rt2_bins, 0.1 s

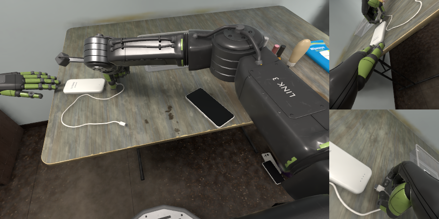R 579 45 751, 0 0 -100, 98 -19 0, 4, tips 18 32 108, 19 56 109, 6 45 66, -10 42 59, -22 40 53. L 598 336 717, 14 -21 -97, -16 96 -23, 30, tips 56 -104 75, 27 -143 97, 4 -154 102, -18 -145 98, -40 -123 85. Camera 96 -15 1190, 60 -14 -79, -23 -97 0

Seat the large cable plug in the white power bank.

0 128 128 128 128 128 128 255 128 129 127 128 127 127 128 128 128 128 129 127 128 128 128 128 128 128 128 128 128 175 128 128 128 128 128 128 128 128 128 128 128 128 128 128 128
